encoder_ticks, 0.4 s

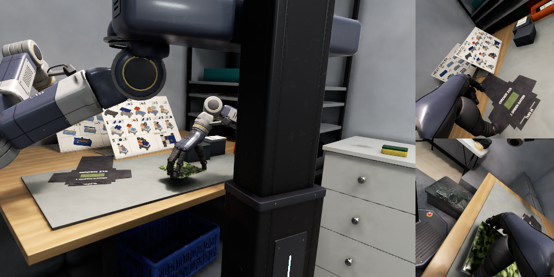R joints 43 40 -79 111 72 -88 -43, 315 -21 62, -4 -1 -100, -21 98 0, 96, tips 15 -18 120, 21 110 123, 4 109 124, -12 110 120, -28 100 105. L joints 80 67 -60 102 89 -78 -23, 468 329 220, 14 -10 -98, -80 57 -17, 50, tips 15 -2 125, 15 -92 126, 6 -44 74, -10 -41 66, -22 -39 59. Torso joints 621. Base. Camera -510 374 363, 86 -48 -20, -48 -88 4
2538,2507,1146,3307,2867,1047,1554,96,15,-18,120,21,110,123,4,109,124,-12,110,120,-28,100,105,2961,2806,1361,3203,3055,1157,1789,50,15,-2,125,15,-92,126,6,-44,74,-10,-41,66,-22,-39,59,621,0,0,2048

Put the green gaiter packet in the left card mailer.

2542,2506,1146,3307,2868,1046,1551,96,13,-11,121,21,103,126,4,106,125,-12,107,121,-28,100,105,2959,2807,1361,3206,3053,1158,1793,50,15,-2,125,15,-91,126,6,-44,74,-10,-41,66,-21,-39,59,621,0,18,2048
